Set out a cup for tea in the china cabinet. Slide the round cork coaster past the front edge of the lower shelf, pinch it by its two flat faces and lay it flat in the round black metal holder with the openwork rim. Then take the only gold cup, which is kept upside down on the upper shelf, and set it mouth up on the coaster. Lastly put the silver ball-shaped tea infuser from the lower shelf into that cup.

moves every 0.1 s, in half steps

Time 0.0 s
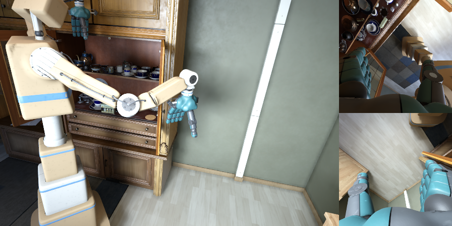C524 R529622493500600500446500584156t500404681i543593684m514593684r486593684l457593684e455582459 L348527631500600502551502414156t500597680i543407683m514407683r486407683l457407683e264489616

R494498500 L478506498498500500500
hold
L472498495497498497500
L479508493495498497500
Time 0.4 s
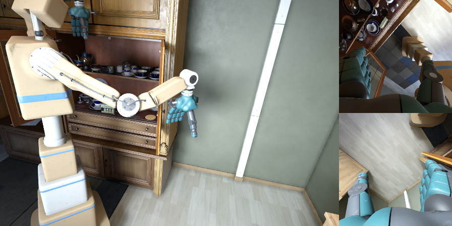C524 R529622493500600500446500584156t500404681i543593684m514593684r486593684l457593684e455582459 L346525630499600502553502415156t500597680i543407683m514407683r486407683l457407683e264489616

L480508491493498494500
L483506487492498490500
L484504483493498488500
L483504479491496487500
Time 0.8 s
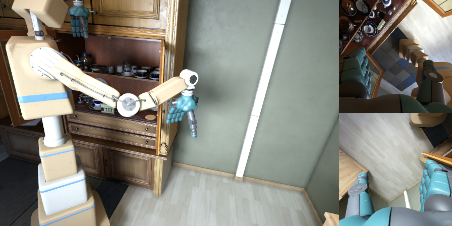C524 R529622494500600500446500584156t500404681i543593684m514593684r486593684l457593684e455582460 L348524628505600500554498416156t500597680i543407683m514407683r486407683l457407683e263493619

L482506473489496487500
L485506469487498484500
L488502466487498484500
L499500463485498484500
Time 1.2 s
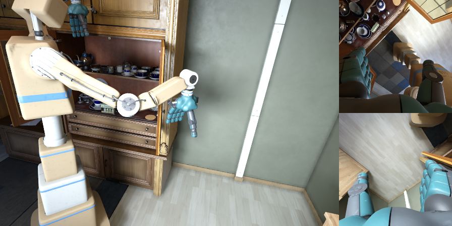C524 R529622494500600500446500584156t500404681i543593684m514593684r486593684l457593684e455582459 L351521621515599496557488419156t500597680i543407683m514407683r486407683l457407683e263499623

L469518461498498491500
L491494454485498480500
L501482449482498475500
L469498461498496483500
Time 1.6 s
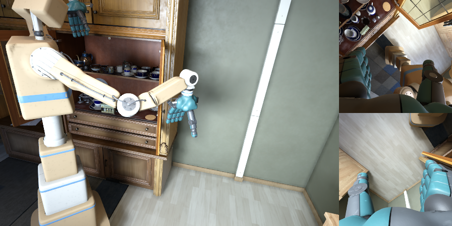C524 R529622494500600500446500584156t500404681i543593684m514593684r486593684l457593684e455582459 L356517612527596491557477421156t500597680i543407683m514407683r486407683l457407683e262500624

L478484447486496476500
L494490424466504479500
L477496428479506486500
L437514447504502491500
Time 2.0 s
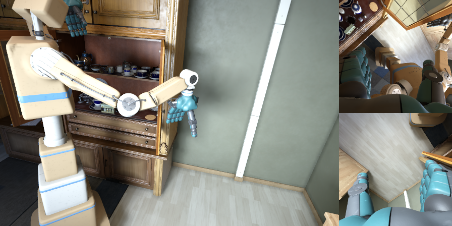C524 R529622494500600500446500584156t500404681i543593684m514593684r486593684l457593684e455582460 L358511595538591484554464424156t500597680i543407683m514407683r486407683l457407683e261502625

R492498498 L451500440497500481500
L471498427475504483500
L456508439485504486500
L440512452502508484500e536518536
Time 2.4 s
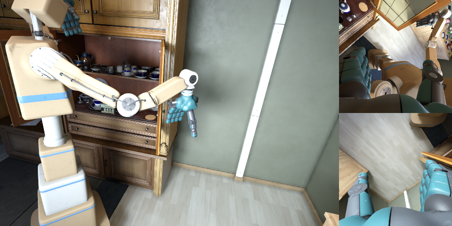C524 R529622494500600500446500584156t500404681i543593684m514593684r486593684l457593684e455582460 L356508580547586479549455425156t500596680i543407683m514407683r486407683l457407683e263505628

L444524451498526491500e599528574
L450532471504542501500e669526592
R495500503 L453540480504552507500
L459540483504556507500
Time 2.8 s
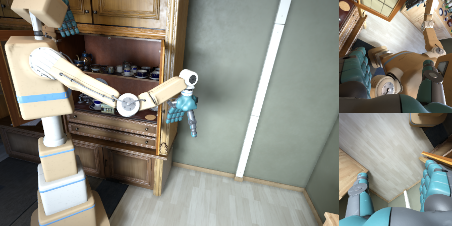C524 R529622494500600500446500584156t500404681i543593684m514593684r486593684l457593684e455582460 L350509567541586469524457413156t500596680i543407683m514407683r486407683l457407683e279508639

L460536486507554504500
L458528487508552500500
L458526487509550498500
L459524492511548499500
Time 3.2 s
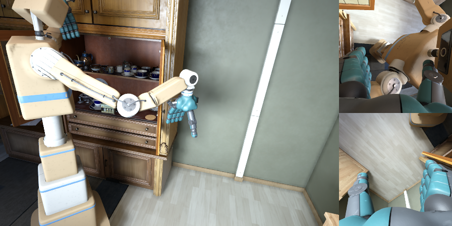C524 R529622494500600500446500584156t500404681i543593684m514593684r486593684l457593684e455582459 L346513559523588459485461409156t500596680i543407683m514407683r486407683l457407683e299510646

L462522497511544499500
L467518502508542500500
L467516502506540500500
L468516504506536500500
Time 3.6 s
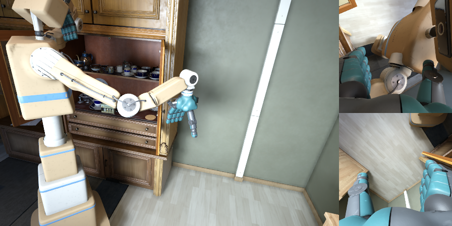C524 R529622494500600500446500584156t500404681i543593684m514593684r486593684l457593684e455582460 L340517555506591459450467420156t500596680i543407683m514407683r486407683l457407683e320511647

L470514505507532498500
L473512508507528498500
L475510508504524499500
L479508509504520499500
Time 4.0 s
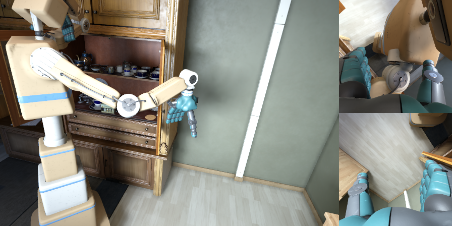C524 R529622493500600500446500584156t500404681i543593684m514593684r486593684l457593684e455582459 L337519553497592462433470432156t500596680i543407683m514407683r486407683l457407683e332510645

L483508512504516499500
L484506513502510499500
L484506513500506498500
hold
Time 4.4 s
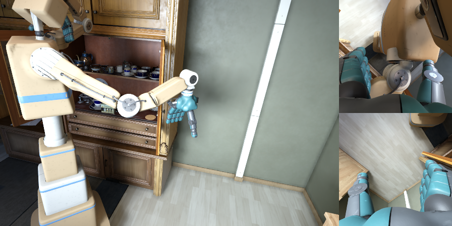C524 R529622494500600500446500584156t500404681i543593684m514593684r486593684l457593684e455582459 L336519553494593463427471438156t500596680i543407683m514407683r486407683l457407683e338510643

hold
hold
hold
hold
hold
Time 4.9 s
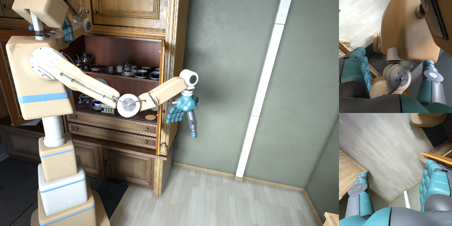C524 R529622494500600500446500584156t500404681i543593684m514593684r486593684l457593684e455582459 L336519553494593463427471438156t500596680i543407683m514407683r486407683l457407683e337510643

L488504515
L485504519
hold
L488504515502496499500
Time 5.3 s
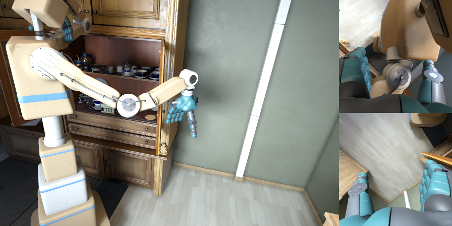C524 R529622494500600500446500584156t500404681i543593684m514593684r486593684l457593684e455582459 L335519554493593463427470438156t500596680i543407683m514407683r486407683l457407683e335510644

hold
hold
L490504514
R493502502 L488508515
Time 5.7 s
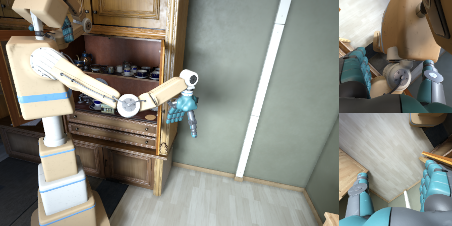C524 R529622493500600500446500584156t500404681i543593684m514593684r486593684l457593684e455582459 L335520553494593464428471437156t500596680i543407683m514407683r486407683l457407683e336510644

R493508502e512486517 L488514515e599530469
R493516502e512494517 L488520515e601538468
R494522500e513500516 L490526514e601544468
R496528501e513504516 L491532512e601548468
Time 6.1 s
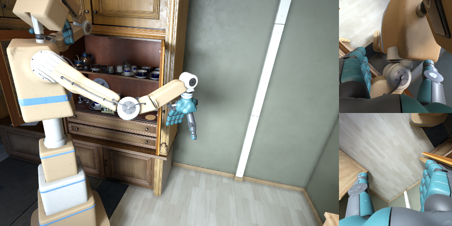C524 R529625494500600500446500584156t500404681i543593684m514593684r486593684l457593684e455586459 L335523554494593464428471437156t500596680i543407683m514407683r486407683l457407683e336513644

R496534501e513512516 L491540512e601556468
R494542500e513518516 L490546514e600562470
R494546500e511522515 L488550514e598566471
R494552500e510524517 L488554514e596568473
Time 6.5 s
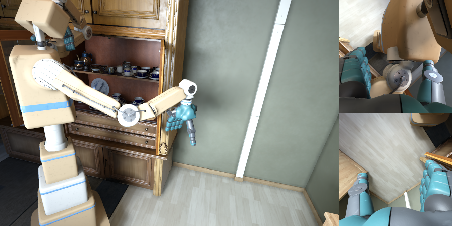C524 R529636494500600500446500584156t500404681i543593684m514593684r486593684l457593684e455594459 L335534553494593464428471437156t500596680i543407683m514407683r486407683l457407683e336522644

R494550500e510524517 L488554514500500500500e598570473
R496544501e511520515 L490548514e600566472
R495538503e513518516 L490544514e600560470
R496534501e513516516 L491540512500498498500e601556468
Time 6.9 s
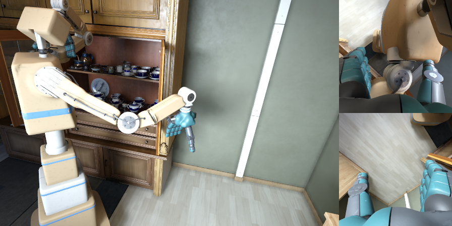C524 R529646494500600500446500584156t500404681i543593684m514593684r486593684l457593684e455604459 L335543554493593464427470438156t500596680i543407683m514407683r486407683l457407683e336532644

R494536500e513518516 L489542512e600558470
R494540500e513520516 L489544512e599560469
R494540500e513520516 L488544514e600560470
R496540501e513520516 L490544514e600560470
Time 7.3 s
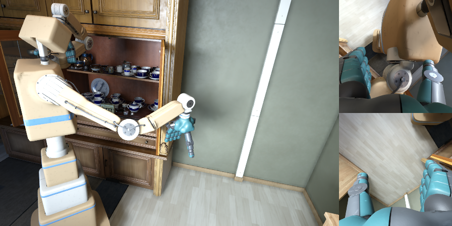C524 R529654494500600500446500584156t500404681i543593684m514593684r486593684l457593684e455613459 L335552554494593464428470438156t500596680i543407683m514407683r486407683l457407683e336541644

R496538501e513520516 L490544514e600560470
R496542501e513524516 L491546512e600562470
R496544501e513526516 L489548512e600562470
R494548500e511528515 L489550512e600564472
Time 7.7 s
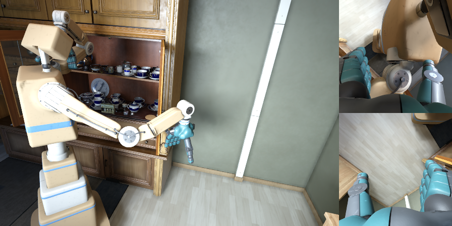C524 R529664494500600500446500584156t500404681i543593684m514593684r486593684l457593684e455622459 L335561554494593464428471437156t500596680i543407683m514407683r486407683l457407683e337550645

R494544500e511526513 L491548512e600562472
R496540501e511524513 L491544512e602560470
R496538501e513524514 L491544512e602560470
R496542501e513526514 L491546512e602562472
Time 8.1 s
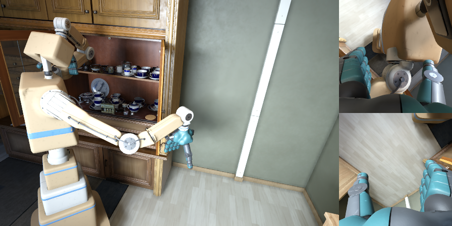C524 R529673494500600500446500584156t500404681i543593684m514593684r486593684l457593684e456632459 L335571554494593464428471437156t500596680i543407683m514407683r486407683l457407683e337559645

R496542501e511526513 L491546512e602560472
R494540500e511526513 L489544510e602558470
R494540500e511526513 L489546510e600560472
R494542499e511528513 L491546512e600560472
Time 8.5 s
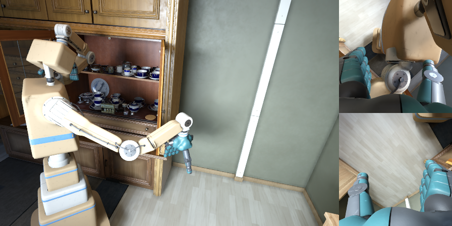C524 R529683494500600500446500584156t500404681i543593684m514593684r486593684l457593684e456641458 L335580554494593464428471437156t500596680i543407683m514407683r486407683l457407683e338567645

R496540501e513528514 L491544512e602560472
R496540501e513530514 L491546512e602560472
R496546501e511532513 L491550510e599562474
R496544501e512530511 L491548510e599558474
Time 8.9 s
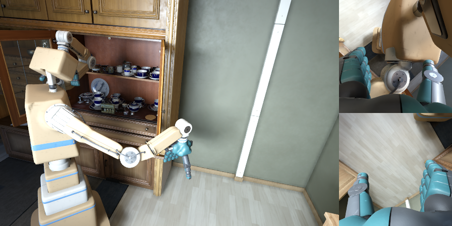C524 R529691494500600500446500584156t500404681i543593684m514593684r486593684l457593684e457651458 L336588554494593464428471437156t500596680i543407683m514407683r486407683l457407683e339576645

R496540501e512530511 L489544510e598556473
R496538501e512530511 L489544510e599558474
R494542500e512532511 L491546512e599560475
R496540501e512532511 L491544512e599558475
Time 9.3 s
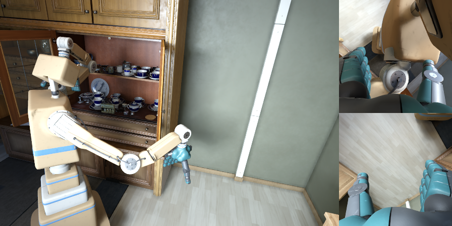C524 R529701494500600500446500584156t500404681i543593684m514593684r486593684l457593684e457661457 L336598554494593464428471437156t500596680i543407683m514407683r486407683l457407683e340584646

R496542499e512534509 L491548510e599558475
R496540499e512534509 L491546510e599558475
R496544501e512536509 L495548513500500502500e600564478
R496542501e512536511 L499548514e600568478
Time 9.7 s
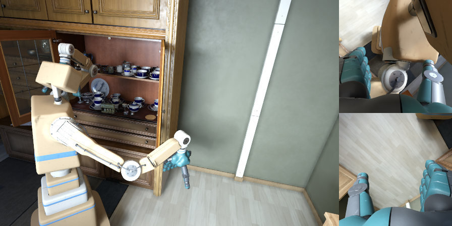C524 R529710494500600500446500584156t500404681i543593684m514593684r486593684l457593684e458671456 L336607554493593463428470437156t500596680i543407683m514407683r486407683l457407683e341593646

R496542501e512536509 L500550516497500503500e602570480
R496536501e512534509 L500546515e602568478
R496530501e515532508 L499540514498502501500e605562475
R498522500e514526510 L497530514500502502500e606554473
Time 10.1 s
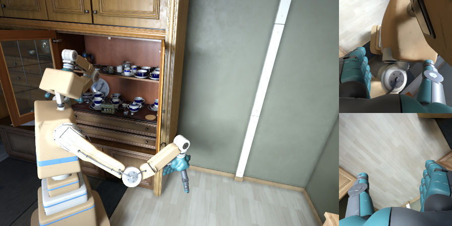C524 R529718494500600500446500584156t500404681i543593684m514593684r486593684l457593684e460680455 L338616555492592462429468438156t500596680i543407683m514407683r486407683l457407683e344604648

R496518501e512516511 L497524514500500502500e599546474
R496510501e507506512 L495518511e591534475
hold
R496500499
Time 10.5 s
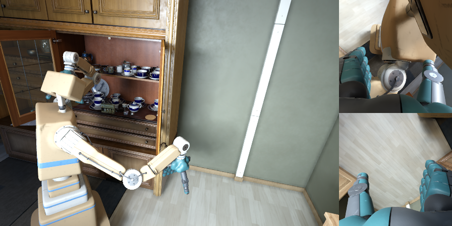C524 R529720494500600500446500584156t500404681i543593684m514593684r486593684l457593684e460683455 L338618556491592462429467438156t500596680i543407683m514407683r486407683l457407683e346608648

hold
hold
L494476490483498502500
L497446470466496506500
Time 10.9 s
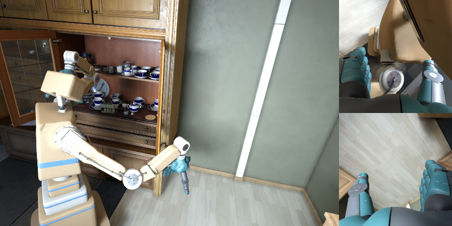C524 R529720494500600500446500584156t500404681i543593684m514593684r486593684l457593684e460683455 L339614553490588454430461440156t500596680i543407683m514407683r486407683l457407683e345608648

L499426463456496510500
L506416467451494514500
L516412485451488521500
L521416507455484530500t500499500
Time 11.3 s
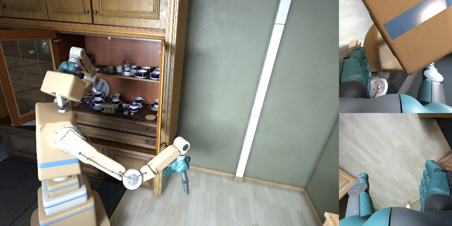C524 R529720494500600500446500584156t500404681i543593684m514593684r486593684l457593684e460683455 L342595545485566427441435453156t500596680i543407683m514407683r486407683l457407683e343612650

L517430529464484545500i500501500m500501500r500501500l500501500
L511446546469486556500t500497500i500503500m500503500r500503500l500503500
L511462554472492563500t500497502i500502501m500502501r500502501l500502501
L512474557470498563500t500498500i500502500m500502500r500502500l500502500
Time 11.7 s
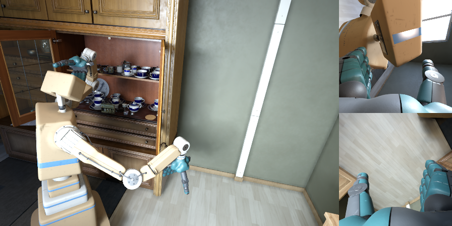C524 R529720494500600500446500584156t500404681i543593684m514593684r486593684l457593684e460683455 L346582553470538412479408468156t500594681i543409684m514409684r486409684l457409684e339624654

L517484554468502562500t500497501
L520490550468504560500t500491503i500504501m500504501r500504501l500504501
L523496549468508560500t500498499i500503500m500503500r500503500l500503500
L527500548466508560500t500501500i500501500m500501500r500501500l500501500
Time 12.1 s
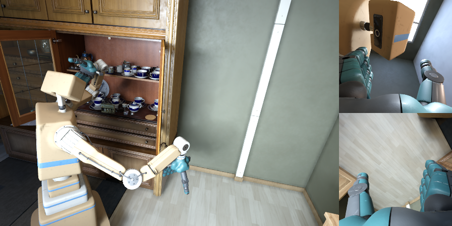C524 R529720494500600500446500584156t500404681i543593684m514593684r486593684l457593684e460683455 L353578563458498409523403491151t500589682i543412684m514412684r486412684l457412684e338644655

L531504547467508558500t500494502i500503501m500503501r500503501l500503501
L533508548469508558500t500499498i500503499m500503499r500503499l500503499
L536510546467510558500t500499498
L540512547467510558500i500502499m500502499r500502499l500502499
